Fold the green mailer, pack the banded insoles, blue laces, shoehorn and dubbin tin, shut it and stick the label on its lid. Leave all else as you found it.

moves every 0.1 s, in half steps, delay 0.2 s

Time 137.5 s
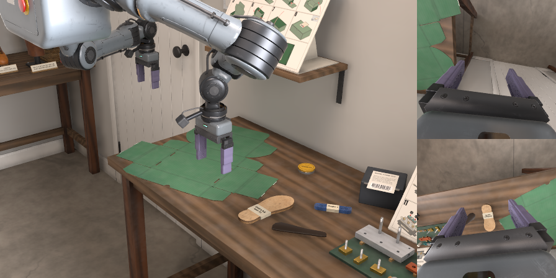C525 R500665562500600500437500578094e521569496 L435671743500600500437500578094e391618664

hold
R500494500 L500494500
R500480500e500482500 L500480500e500482500
R500464500e500464500 L500464500e500464500
R501454502e500456500 L501454502e500456500
R500452500e500456500 L500452500e502458499
R500456500e500458500 L500456500e500460500
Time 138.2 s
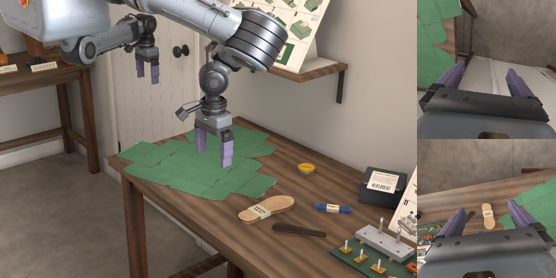C525 R500657562500600500437500578094e521562496 L435664743500600500437500578094e392612664

R500464500e500462500 L500464500e500460500
R500478500e499470503 L500480500e498466501
L500494500
hold
hold
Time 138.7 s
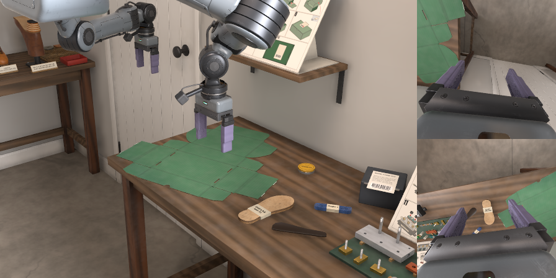C525 R500650562500600500437500578094e521554496 L435656743500600500437500578094e391603664

hold
R500500500
B503498504
B510493516
B521485533
B531478549
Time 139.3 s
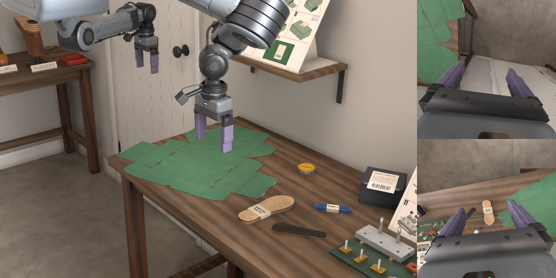C525 R501650562500600500436500577094e525554499 L434657743500600500436500577094e392603664

B538474560
B541472565
B541472565
B538474559
B531479549
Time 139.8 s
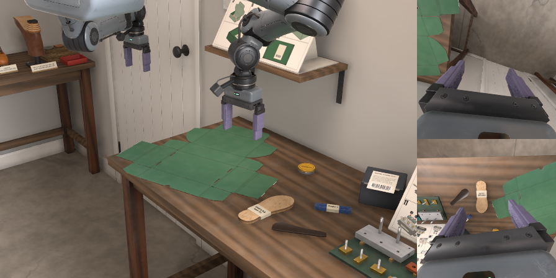C525 R525650586500600500422500562094e563554531 L422656749500600500422500562094e397603663

B522485535
B511492518
hold
hold
hold
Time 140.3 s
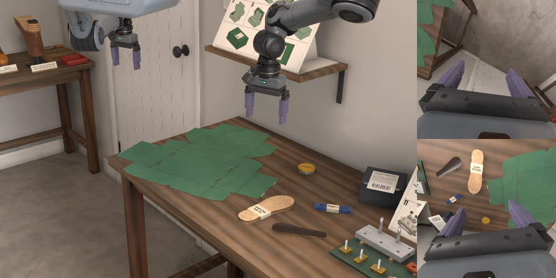C525 R538650605500600500414500551094e580554550 L413656752500600500414500551094e400603663

hold
hold
R499504503500500500460 L503502497500500500460
R497520510500500500460 L518516480500500500460
R492538518500500500460 L536534459499500498460
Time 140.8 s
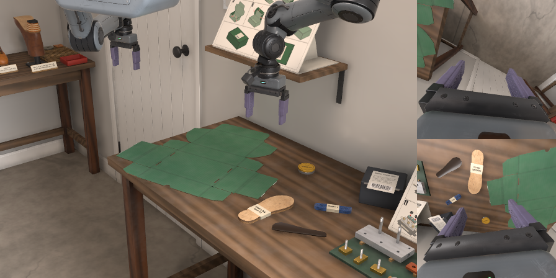C525 R537650604500600500414500551094e579554550 L413656752500600500414500551094e400604662

R488558526 L551552438
R487570535500500500462 L561560428499500498500
R487574539 L567564422499500496460
R487574539 L569566421499500496467
R486576537 L569566421497500497500
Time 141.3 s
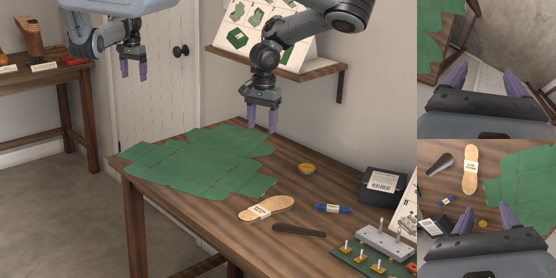C525 R535664611500600499414500551053e576565559 L426668737501600499414501551066e402609649

R486576537e476540543 L567564422497500497500
R486574537 L567564422499500496500
R487572539 L567564422
R486570535 L562560426499500496500
R487562533 L556554434
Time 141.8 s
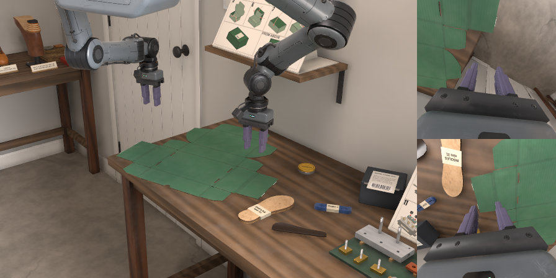C525 R531685622500600500414500551040e568577571 L445687715504600497414505551040e403611637

R491550527 L548544446
R494538519 L536534459499500498500
R495522510 L519518478
hold
hold
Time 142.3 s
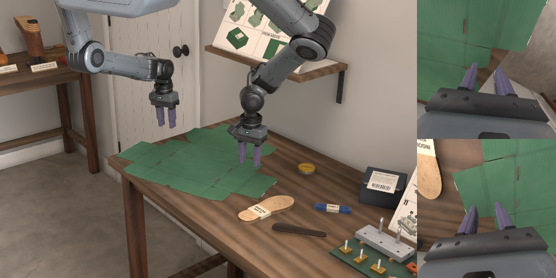C525 R528699629500600500414500551040e561584578 L458699700506600497414507551040e406612633

L500500500
hold
Re494510485
Re483526466
Re476534458 L500500500
Re471534457
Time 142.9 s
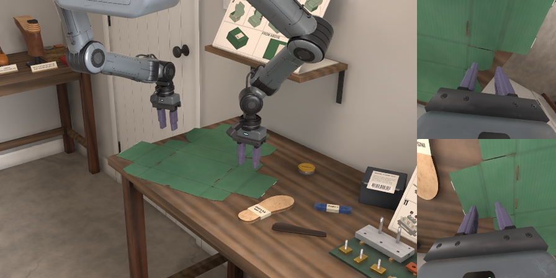C525 R528700629500600500414500551040e559587574 L458699700506600497414507551040e406612633

R501500502e467534459
Re464532462
Re463532463
Re459532464
Re455530466
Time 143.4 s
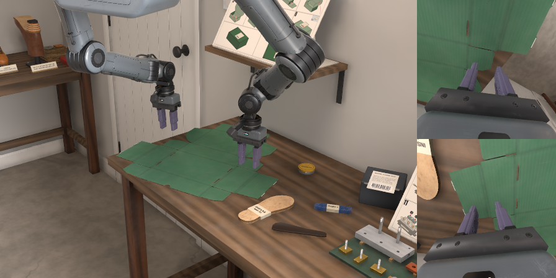C525 R528700629500600500414500551040e550596564 L458699700506600497414507551040e406612633

Re452528469
Re451528471
Re447526473
Re443524474
Re445522478
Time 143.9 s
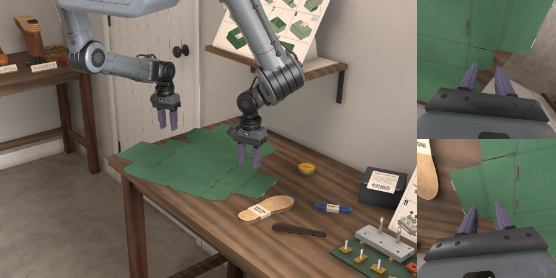C525 R528700629500600500414500551040e536604555 L458699700506600497414507551040e406612633

Re444520481
Re444518482
Re445514484
Re451510489
R500500500
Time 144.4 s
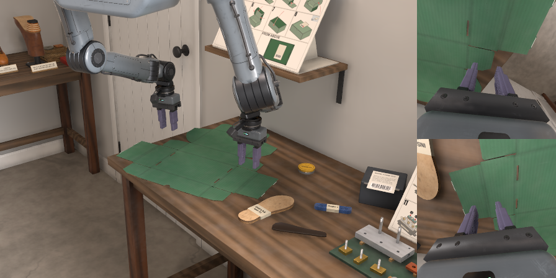C525 R528700629500600500414500551040e521610551 L458699700506600497414507551040e406612633

hold
hold
R514498542515500494500 L500510500
R525500584529500491500 L498522501
R537502604527500492500 L501530504
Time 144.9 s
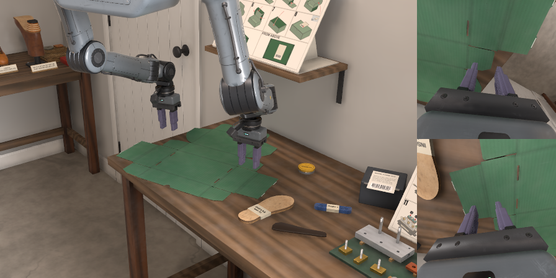C525 R528700630500600501414500551040e519610550 L458699700506600497414507551040e406611634

R534510601520500497500 L501534504
R523518573511500502500 L499536503
R511528534501500504500 L500534500
R504546509493500505500 L499528498
R499554503491500505500 L499520498
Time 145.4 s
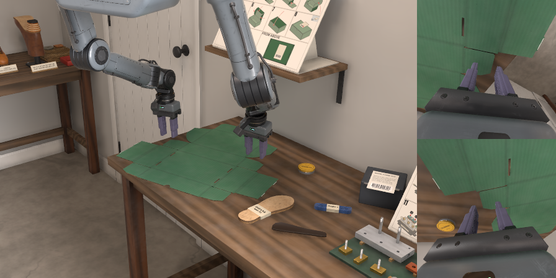C525 R536703653504598519414493551040e524609565 L458708701506600497414507551040e408610638

R498536501493500505500
L500502500
hold
hold
R500514500489500506500 L501510497
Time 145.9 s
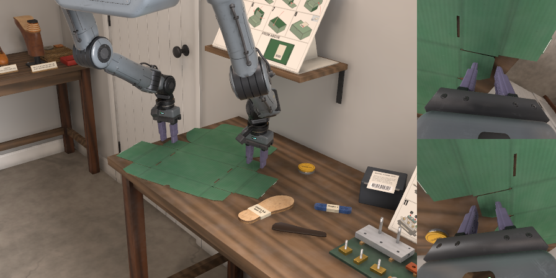C525 R536711654500599514414493551040e524608572 L458712700506600497414507551040e409610640

R500524500479498512500 L502518495
R492514507485498510500 L509512496
R488504507 L513504495
R490500502 L511500494
R492496501 L502494495
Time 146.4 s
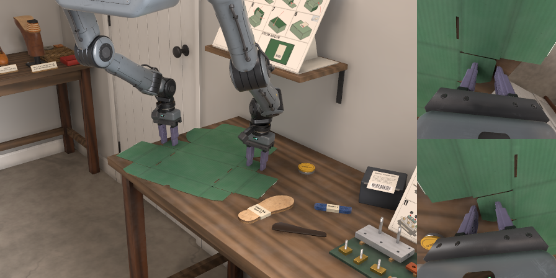C525 R535714654494600503414493551041e523606583 L459714700506600497414507551040e411609641

R494488502499500498500 L503486497501500502500
R495480504498500494500 L506480498502500506500
R493478505497500493500 L507478497505500507500
R491478505495500493500 L509480495505500507500
R489480506495500493500 L508482493503500507500
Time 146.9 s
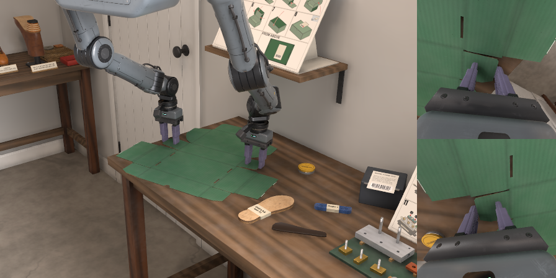C525 R535711654498600502414497551041e523607581 L460711699502600499414503551040e409610639

R488480507497500493500 L511482494502500506500
R489486506498498494500 L509486495504500505500
hold
R498508501505500507500 L499508498496502495500
R505520496509500514500 L493522503491502486500
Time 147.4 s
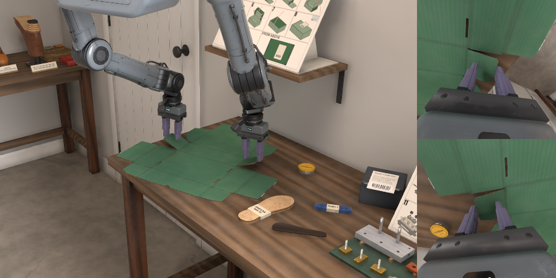C525 R533707655505600497414505551041e522607580 L461707698496600502414495551040e408610639

R511530494511500519500 L488530507488500479500
R512530493512500521500 L488530507487500477500
R509516495509500514500 L491516505493500486500
R504504499504500505500
hold
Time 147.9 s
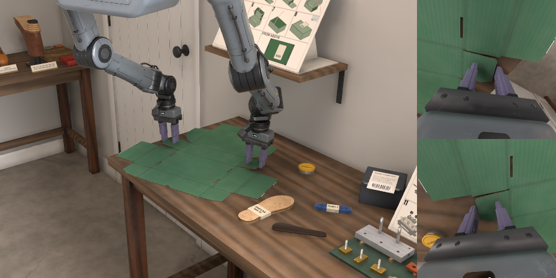C525 R536713654491599505415489551040e524607581 L458713700510599494415511551040e410610640

L498502501
hold
hold
hold
Le490502508
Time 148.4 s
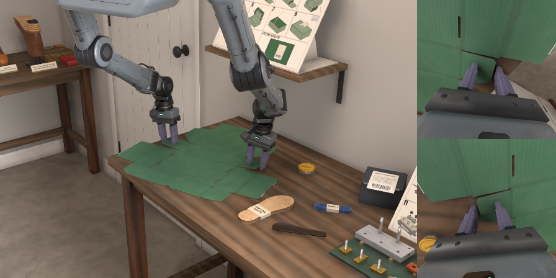C525 R536713654490599506415488551040e524606582 L458713700511599494415512551040e410610640

Le481502518
Le477500524
Le479498525
Le482496526
R497500503506500498500 L507498495
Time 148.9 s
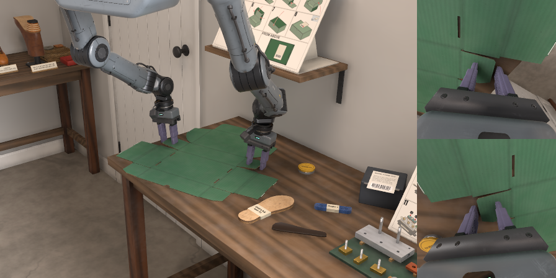C525 R536713654490599506415488551040e524607581 L458713700510599494415512551040e405610644

R488496507512502493500 L512498493
R488488502514502493500 L513492489497500499500
R491480504515502494500 L508482493497500497500
R485464510516502498500 L514466493496500495500
R475452514515502499500 L523452487498500494500
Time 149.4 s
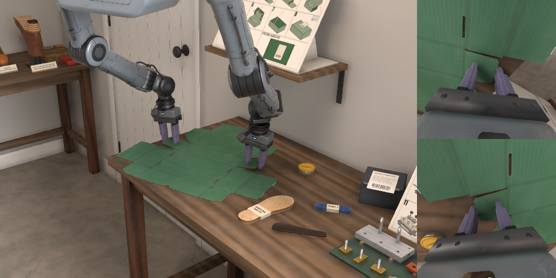C525 R534711654495599514415488551041e523608575 L460712699511599493415512551040e405609645

R463450522515502501500 L537450478497500493500
R453454528516502503500 L546456470495500491500
R445466531514500508500 L557468464491500488500
R441478535509500514500e481504511 L559478465490500485500
R445492536508498522500 L555492469489500481500
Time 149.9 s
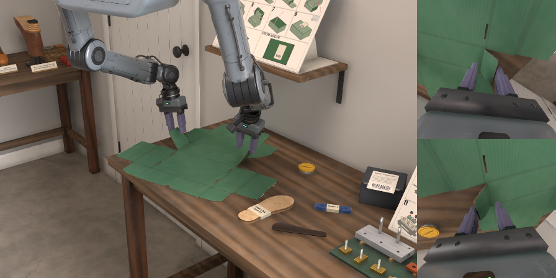C525 R524699660494596529416480550040e518611564 L470699693518598489416521550040e407611637

R454504530509496529500 L548504474486500475500
R462518523507496529500 L542514476486500475500e526494512
R465526522504496528500 L537522478487500477500
R468532518498494522500 L528532483490500485500
R474538516493494515500 L524538485495500491500
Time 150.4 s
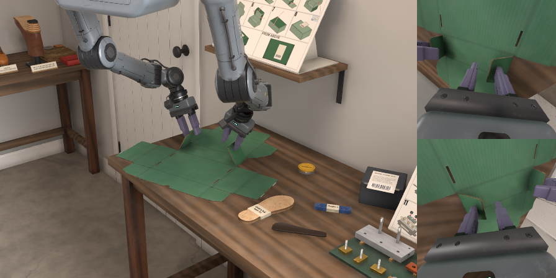C525 R512701668471589534423457546040e515610574 L483701686537590478423543546040e415609637

R485540510491494510500 L515538490
R491536505491494505500 L507536495
R496528501 L501526497
R500518500 L500516500
R499510498505502496500 L499510498
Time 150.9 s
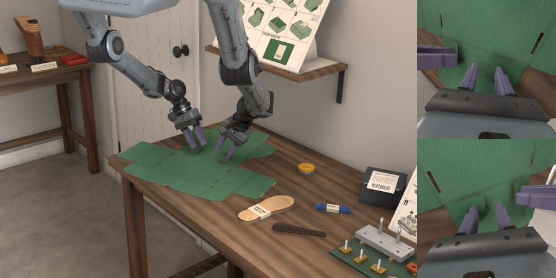C525 R508709671461588526424453545040e517605591 L487709683540588476424547545039e418607644

R501500497511506494500 L497500499
R508482493509508490500 L491482504501500504500
R515462488505506485500 L484462508505500509500
R530450478503506480500 L468452518509500514500
R548450469502506476500 L452452526511500517500
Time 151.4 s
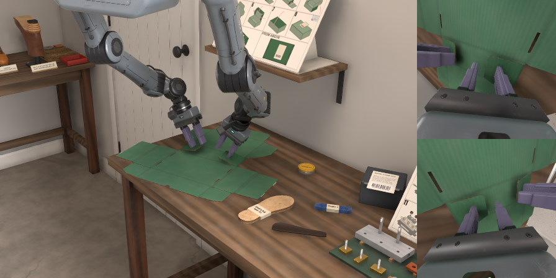C525 R509705670470590532422457546040e515610579 L485705684537590478423543546040e416608640

R556462466501504474500 L444462534511500519500
R553472465499504475500 L445474531511500519500
R536476442493502481500 L431476504511500517500
R513476410487500488500 L413476473507500514500
R514490388483498494500 L395492460506500511500
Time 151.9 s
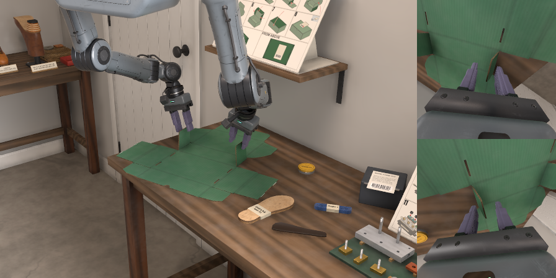C525 R522695659491594532417475550040e517611560 L470695691521597488417525549040e406612632

R528510387482496498500 L385508473505500509500
R545524398483498500500 L386522492505500509500
R553534408483498500500 L393532504505500509500
R553548425483498500500 L408544511505500509500
R549558443485498499500 L427556517503500507500
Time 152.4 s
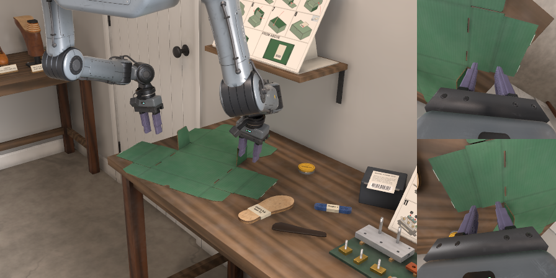C525 R531698630493598516415486551040e519609544 L440698685512599493415514551040e388613620

R543560460485498499500 L446560520503500507500
R535554474487500499500 L460554519505500507500
R520534486493500498500 L477534513
R506512493
hold
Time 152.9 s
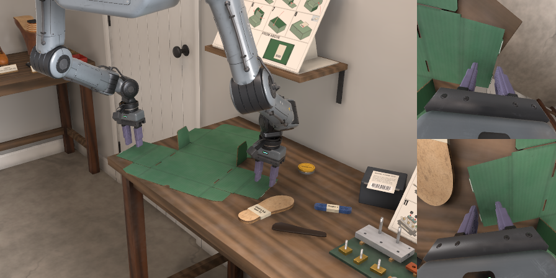C525 R541712620494600504414492551040e524608549 L426712689506600496414508551040e381612627

hold
hold
hold
R497510499 L500510496501502502500
R493518498 L502518495
R488512502 L508512493
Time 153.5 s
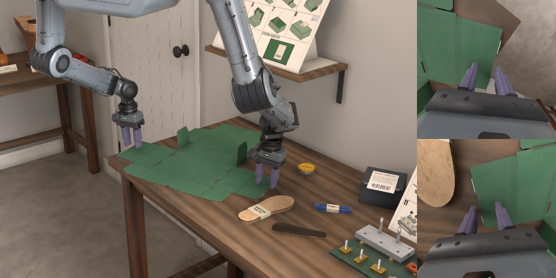C525 R541713620494600504414493551040e524608549 L426713689506600496414507551040e381612628

R488504507 L512502493
R489500506 L511498494
R489496506500500500500 L503494497
R491488504496500495500 L501488497504500505500
R493484503495500491500 L505484496506500511500
